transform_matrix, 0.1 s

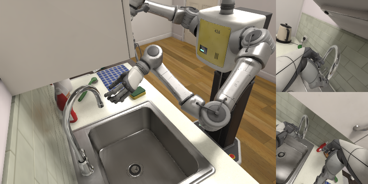R 605 -68 372, 0 0 -100, 100 0 0, 104, tips 9 -10 133, 25 112 135, 7 113 135, -11 113 131. L 744 120 282, 80 -36 -48, -41 -91 0, 48, tips 13 -18 134, 25 -83 136, 6 -84 135, -11 -84 131. Camera 840 722 705, -27 -76 -60, -91 40 -10
right matrix: -0.001 1.000 -0.002 0.605 1.000 0.001 -0.001 -0.068 -0.001 -0.002 -1.000 0.372; gripper: 0.104; thumb: 0.009 -0.010 0.133; index: 0.025 0.112 0.135; middle: 0.007 0.113 0.135; ring: -0.011 0.113 0.131
left matrix: 0.439 -0.413 0.798 0.744 -0.198 -0.911 -0.362 0.120 0.877 0.001 -0.481 0.282; gripper: 0.048; thumb: 0.013 -0.018 0.134; index: 0.025 -0.083 0.136; middle: 0.006 -0.084 0.135; ring: -0.011 -0.084 0.131

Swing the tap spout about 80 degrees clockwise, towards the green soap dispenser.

left matrix: 0.439 -0.413 0.798 0.760 -0.199 -0.911 -0.362 0.112 0.876 0.001 -0.482 0.272; gripper: 0.039; thumb: 0.014 -0.023 0.134; index: 0.025 -0.077 0.136; middle: 0.006 -0.079 0.135; ring: -0.011 -0.080 0.131
